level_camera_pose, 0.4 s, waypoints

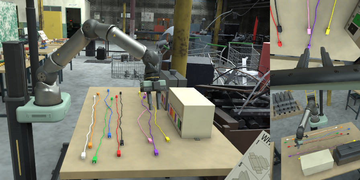R 103 372 1054, 11 94 -32, 94 1 35, 28. Base. Camera 533, 1 27 96, 100 -3 0
R526593513511594468594501535028 B500500500

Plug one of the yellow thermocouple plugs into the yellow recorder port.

R542619512506592462599500517029
